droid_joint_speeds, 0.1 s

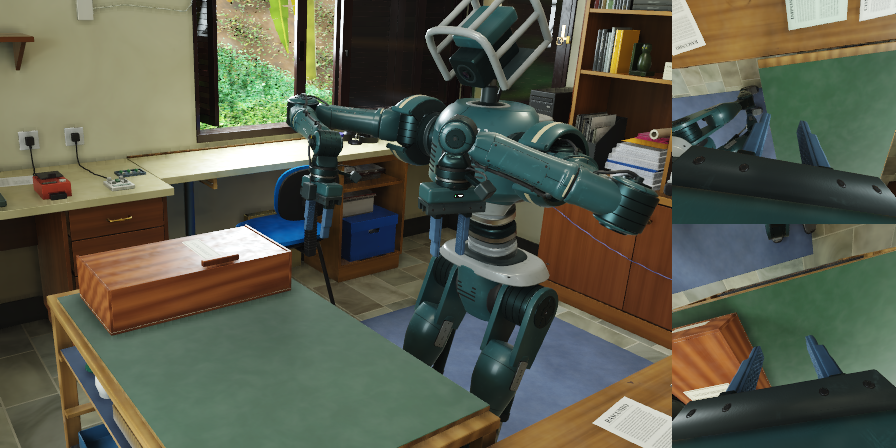R joints 97 53 -98 126 85 -83 73, 382 -184 231, 12 1 -99, 0 100 1, 60. L joints 91 61 -71 113 -81 108 124, 402 277 338, 0 0 -100, 94 -33 0, 38. Torso joints 454. Base. Camera 1230 1089 764, -55 -77 -32, -82 57 3

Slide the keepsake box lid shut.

done
